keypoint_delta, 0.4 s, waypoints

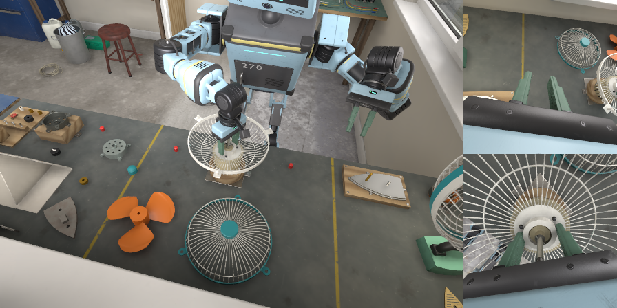R 17 661 599, 0 100 0, -70 0 -72, 56. L 380 501 531, -30 71 -64, -91 0 42, 30. Base. Camera 797, 3 76 65, 100 -4 0

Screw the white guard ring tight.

R500500500516499452486499547 L500500500 B500500500
